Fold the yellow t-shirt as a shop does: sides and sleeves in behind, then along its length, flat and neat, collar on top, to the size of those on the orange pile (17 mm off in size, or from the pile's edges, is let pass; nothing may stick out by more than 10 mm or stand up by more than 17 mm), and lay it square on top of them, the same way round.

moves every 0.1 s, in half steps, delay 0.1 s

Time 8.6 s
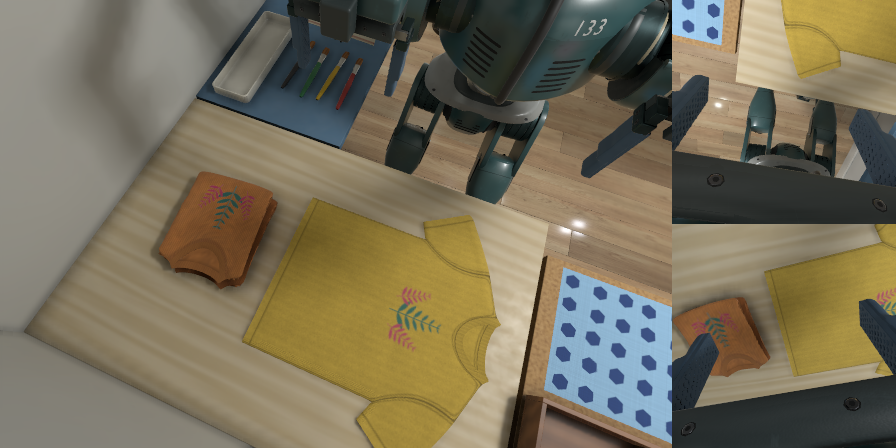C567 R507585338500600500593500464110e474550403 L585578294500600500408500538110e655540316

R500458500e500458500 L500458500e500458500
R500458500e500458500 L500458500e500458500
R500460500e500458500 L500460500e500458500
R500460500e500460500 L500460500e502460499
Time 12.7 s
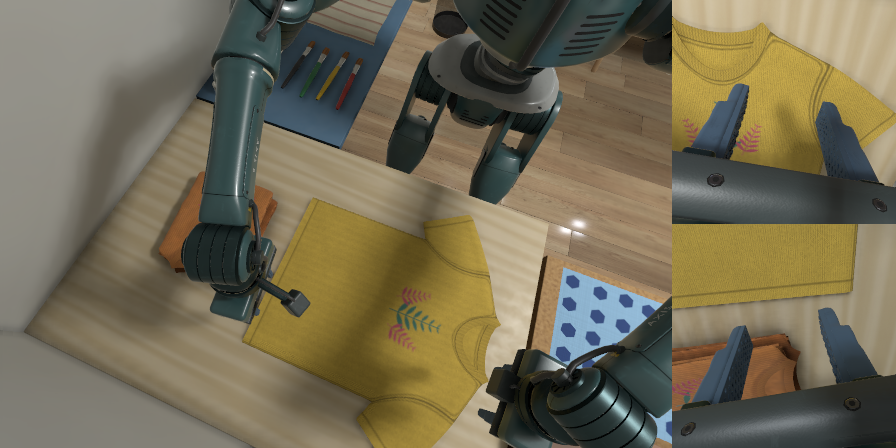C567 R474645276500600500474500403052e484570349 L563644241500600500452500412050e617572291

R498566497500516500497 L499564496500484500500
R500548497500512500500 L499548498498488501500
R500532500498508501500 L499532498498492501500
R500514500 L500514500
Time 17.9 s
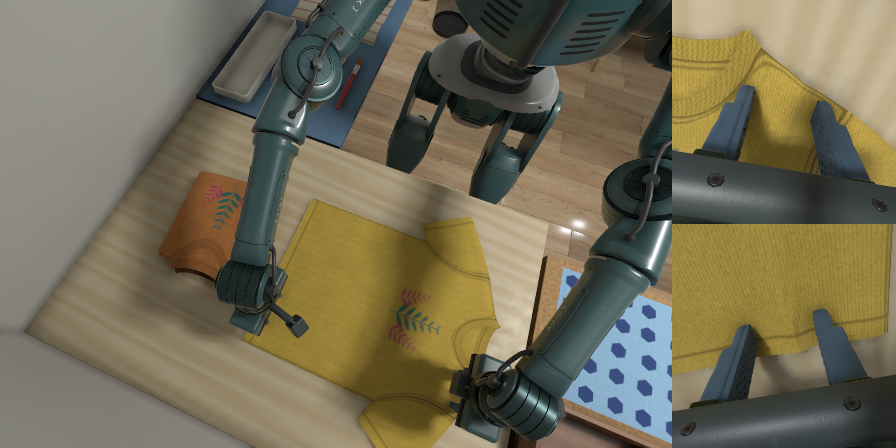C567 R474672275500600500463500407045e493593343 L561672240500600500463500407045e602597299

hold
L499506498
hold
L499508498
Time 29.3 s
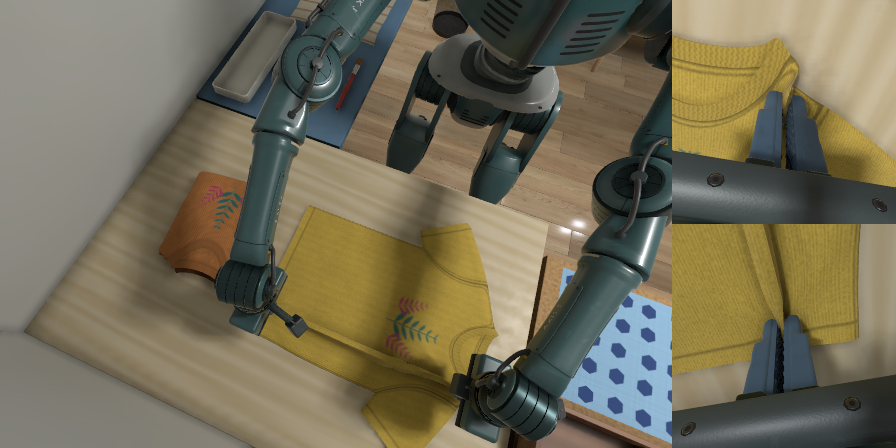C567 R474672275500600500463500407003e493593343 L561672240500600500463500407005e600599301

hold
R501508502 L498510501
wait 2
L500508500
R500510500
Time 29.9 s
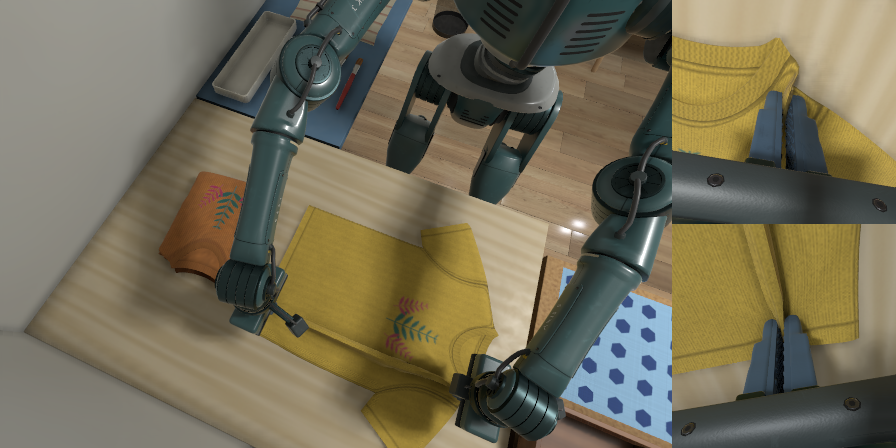C567 R474672275500600499463500407003e492593343 L561672240500600500463500407005e600599301

hold
hold
R500504503 L499502498e509492496
R501496504 L500496500e526476481
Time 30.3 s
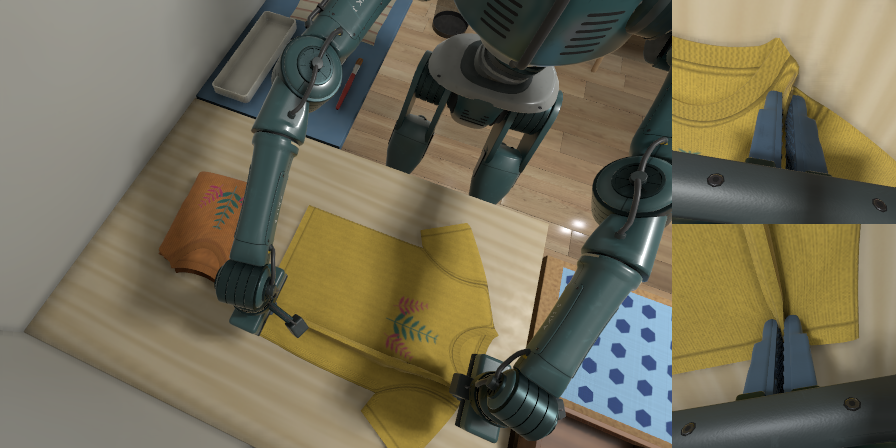C567 R474672275500600500463500407003e493593343 L561672240500600500463500407005e600599301

R501486504503502500500 L500484500e535464474
R501476504 L500472500e535462477
R501472504 L501468502e529464482
R498470504 L501468502e523468488
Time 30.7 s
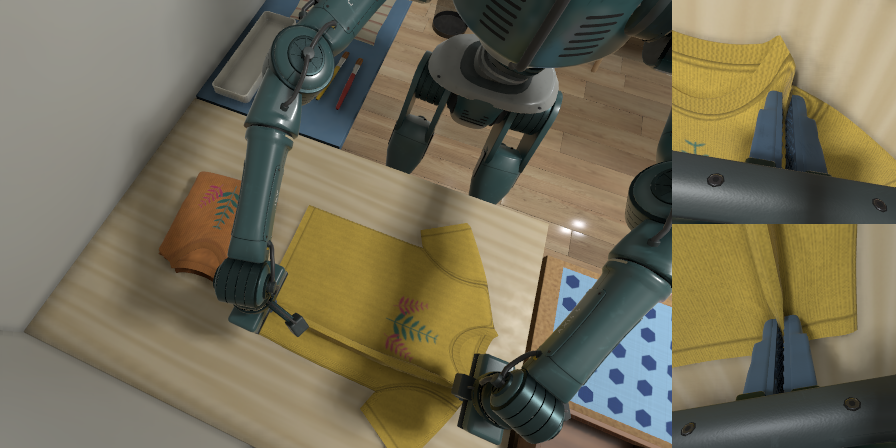C567 R474668276500600501462501407003e490590344 L561668240500600500463500407005e606593296

R501470504 L500470503
R501470504 L500470503
R501470504 L501470502
R500470503 L501468502
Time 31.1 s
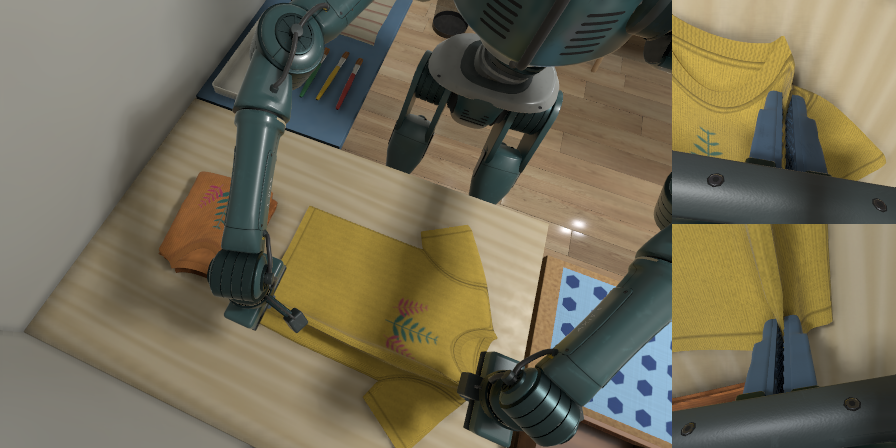C567 R474662276500600501462501407003e487584346 L561662241500600500463500407005e610587294

R501470502 L502470503
R501470502 L502470503
R501468502 L501470502
R501468502 L501470502
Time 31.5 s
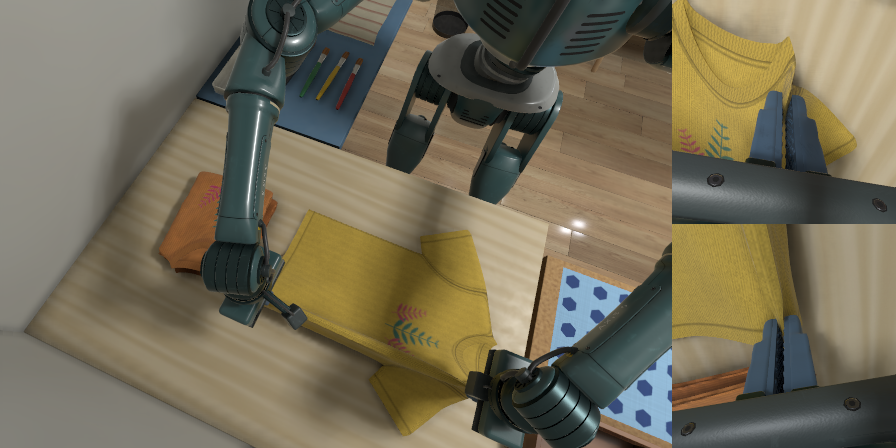C567 R474655277500600501462501407003e485580348 L562655241500600500463500407005e613581292

R501474502 L501474502
R501476502 L502478503
R501484502 L501484502
R500488500 L500488500
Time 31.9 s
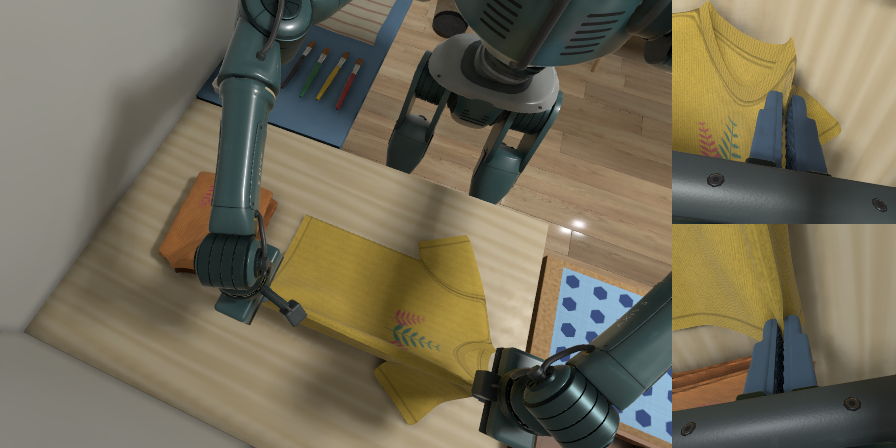C567 R475650277500600501462501407003e483576349 L562650242500600500463500407005e615577291

hold
hold
hold
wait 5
R500490500498500501500 L500490500497500500500
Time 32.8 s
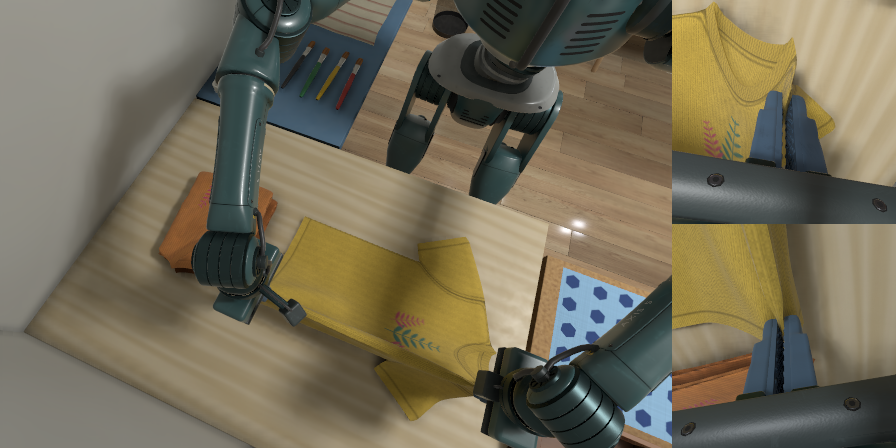C567 R475649277500600501462501407003e483575349 L562649242500600500463500407005e615576291

R499478498497500502500 L500478500496500501500
R498464497494500502500 L500464497494500502500
R498456494494500502500 L499456496495500504500
R496450495494500502500 L498450494495500504500
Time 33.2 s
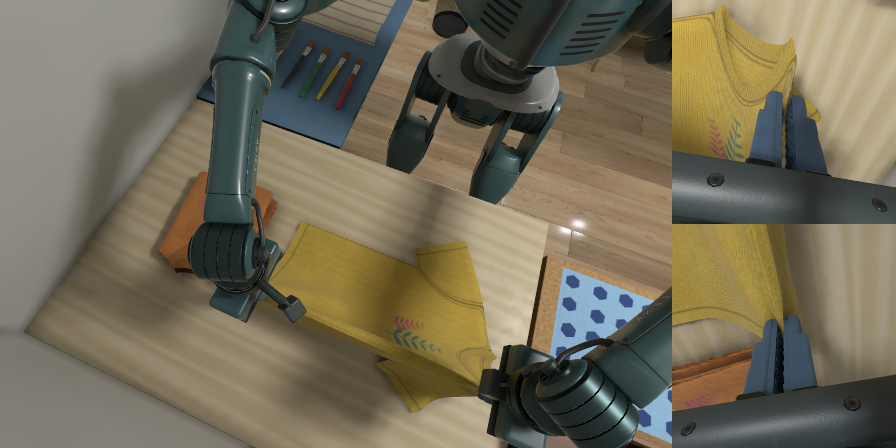C567 R474643277499600498463498407003e482572351 L562643241499600497463497407005e617573291

R495450494492500503500 L498450494494500502500
R497452492492498503500 L498452494494500502500
R497452492494498502500 L498452494494500502495
R496452491492500503500 L497452492492500503500
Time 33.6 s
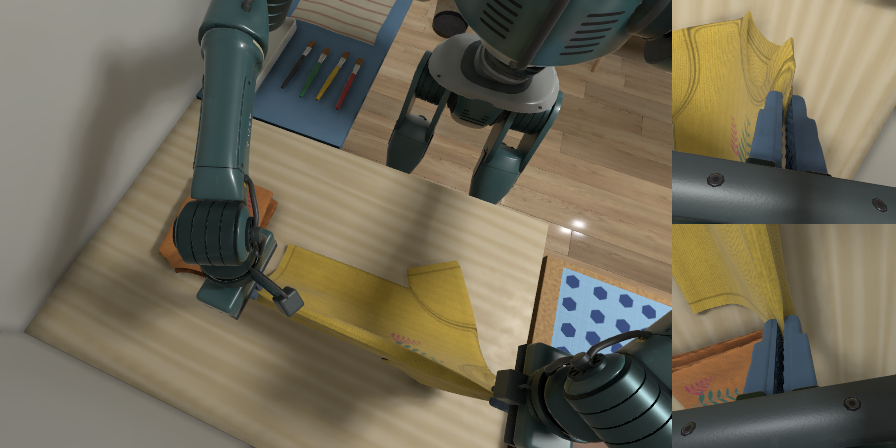C567 R474633275497600493463492407003e480567353 L561633240497600493463492407005e620567291

R496452491491500504500 L496452491491500504500
R495452489491500504500 L496452488491500504500
R495452486491500504500 L495452486490500503500
R494452485488500504500 L494452485488500504500
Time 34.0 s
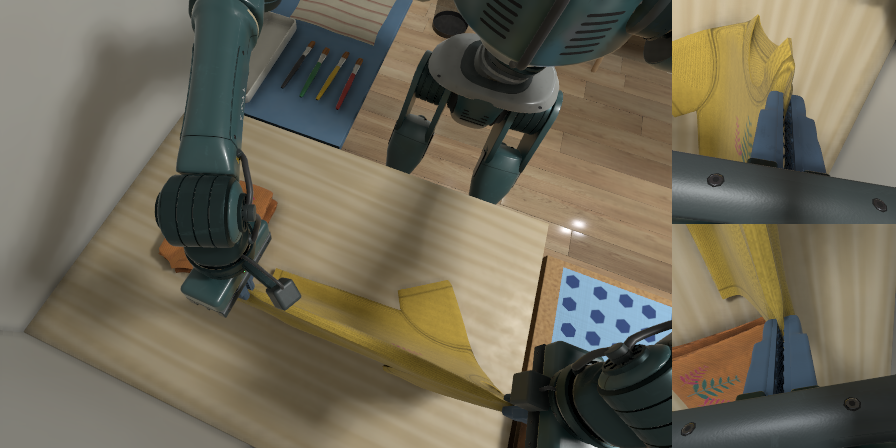C567 R473622273494599487464485408003e480562355 L561622238495599486463485408004e622561292

R494452485488500504500e503472508 L494454485489500505500
R494454485491500504500 L495452484491500504500
R494452482489500505500 L493452483490500503500
R494452482488500504500 L493452483488500504500
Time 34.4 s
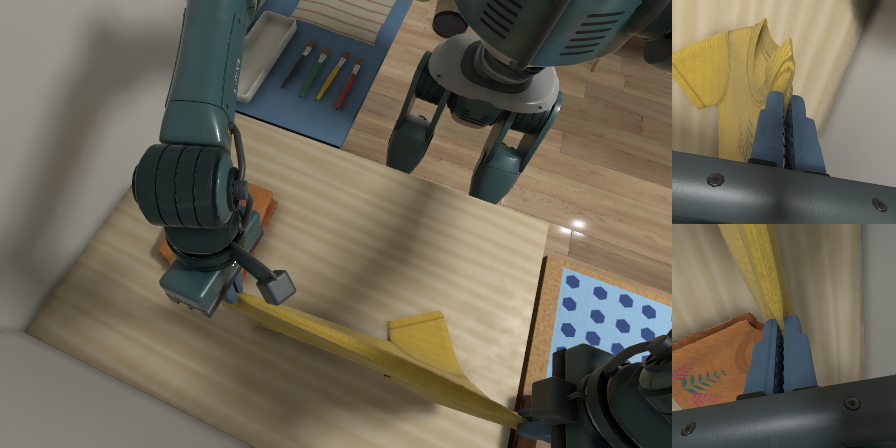C567 R471612270491597479464477409003e481557356 L559612235492597479464478410004e623556293

R493452483486500505500 L493452483486500505500
R493454483486500505500 L494452482485500506500e504472509
R491452482485500506500 L491452482485500506500
R491452482485500506500 L491452482485500506500
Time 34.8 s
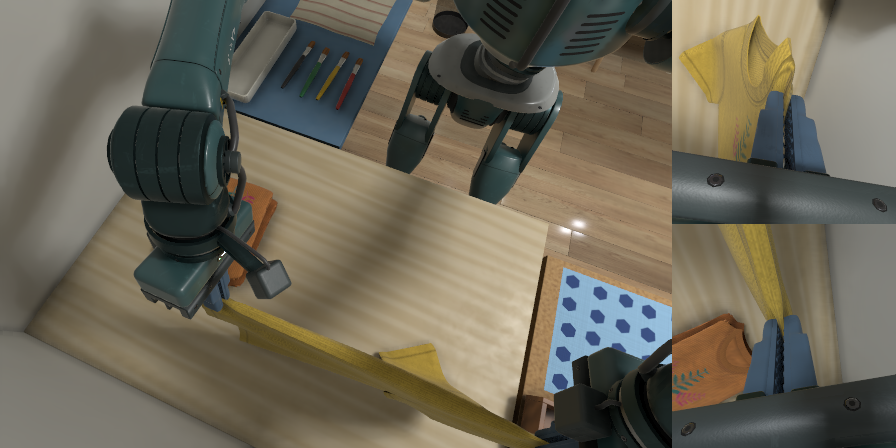C567 R470602266488595470465468412003e481553358 L558602231488594469465467412004e623552295

R493452480485500506500 L493454480485500506500
R492454479485500506500 L493454478485500506500
R491456477483500507500 L492456476483500507500
R491460477483500507500 L491458477482500506500
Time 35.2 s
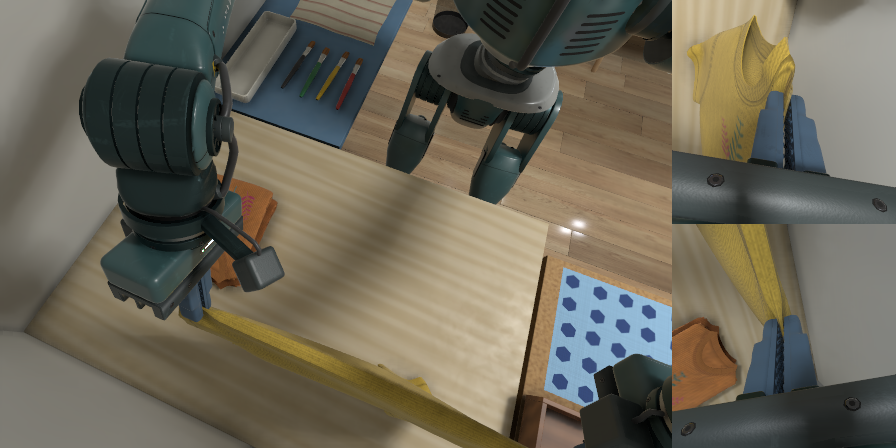C567 R468592262484590459467456416003e482550359 L556592227484590459466456417004e623548296

R492466479483500507500 L492466479483500507500
R493476483486500505500 L494476485486500505500
R495484489491500504500 L496484488491500504500
R498492494
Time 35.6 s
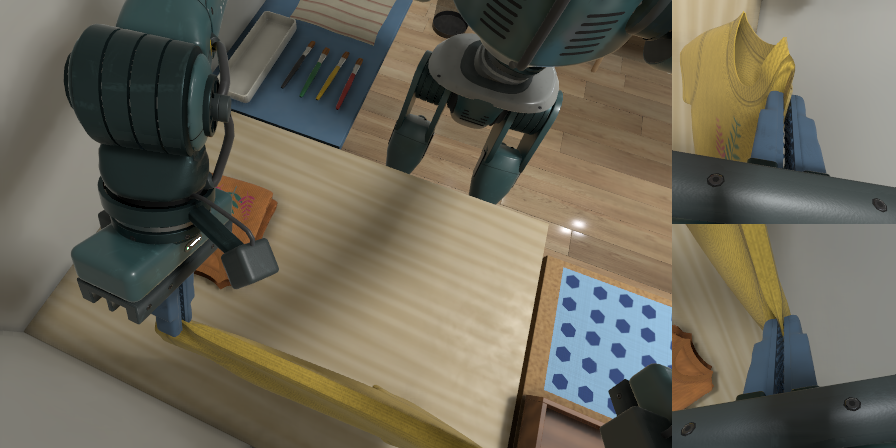C567 R467586258480584450469446422003e482548360 L554586223480584450469446422004e624545297

hold
R500500500 L500500500
hold
hold
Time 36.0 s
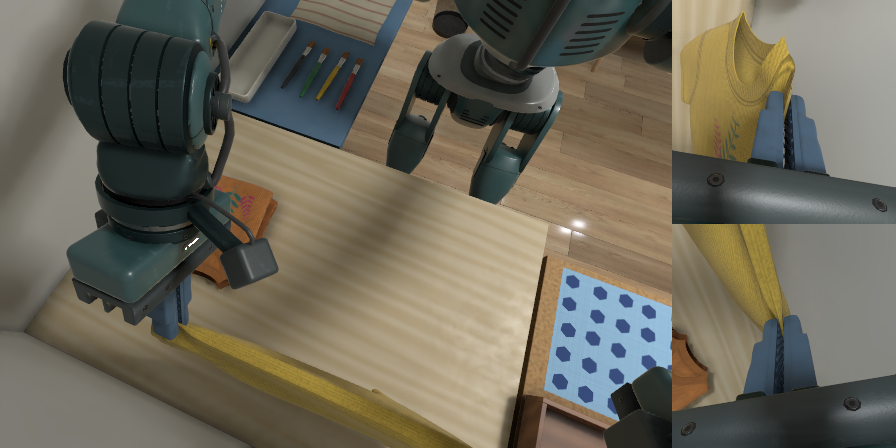C567 R466585257480584449469445422003e482548360 L554585222480584449469445422004e624545297

hold
hold
hold
hold
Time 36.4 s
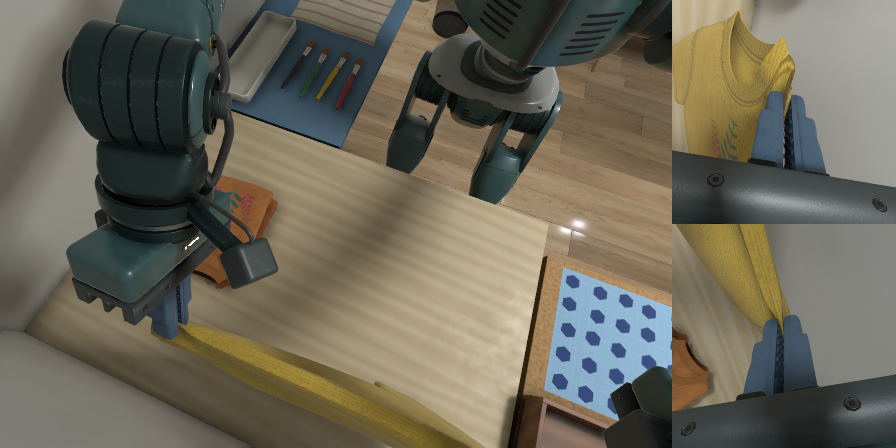C567 R466585257480584449469445422003e482548360 L554585222480584449469445422004e624545297

hold
hold
hold
hold
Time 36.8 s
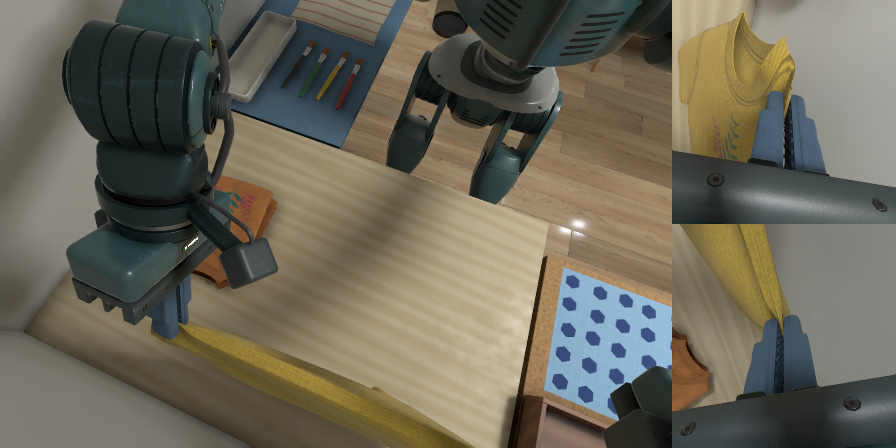C567 R466585258480584449469445422003e482548360 L554585222480584449469445422004e624545297

hold
hold
hold
hold
hold
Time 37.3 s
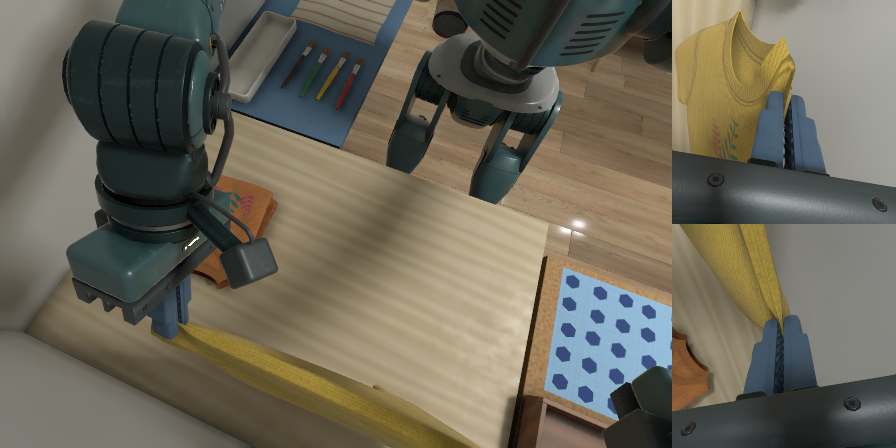C567 R466585258480584449469445422003e482548360 L554585222480584449469445422004e624545297

hold
R502506506 L504506505
R505514514 L507514512
R508522521497500500500 L508522521497500500500
R510528527496500501500 L510526527
R512532531 L512530531498500501500
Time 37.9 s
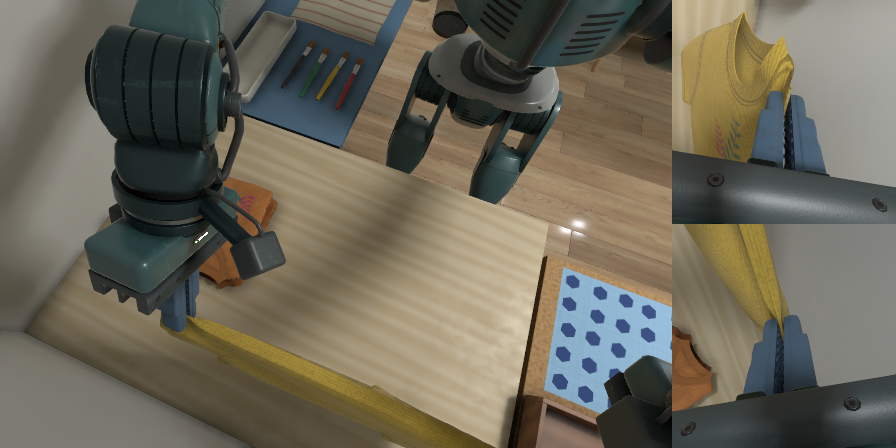C567 R467587259479584449469445422003e479548363 L555587224480583449469445423004e627544297

R512530531497500500500 L512530531497500502500
R512530531e484494532 L512530531
R512530533 L512530531
R512528533 L514528532e519486506
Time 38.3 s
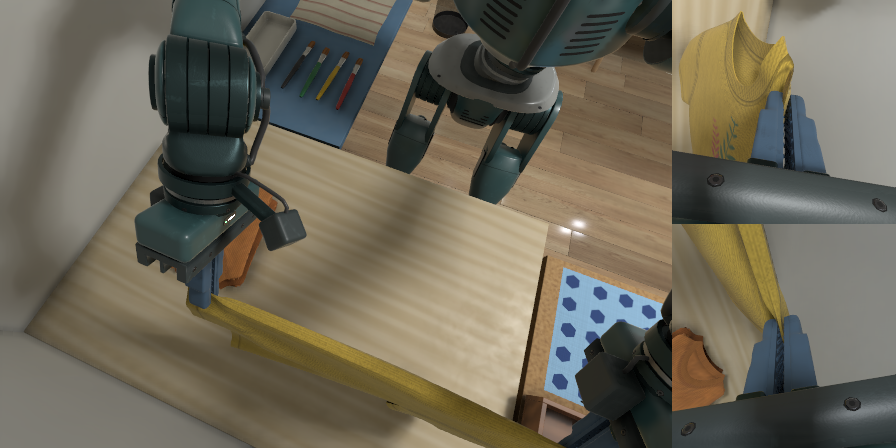C567 R470594266479582447469443424003e474547371 L558594231479582447469443424004e634542297

R514528532 L514528532
R515528534 L514526532e523498501
R513528535e482512526 L514528532e527510493
R515526534e479520525 L513528535e524508495
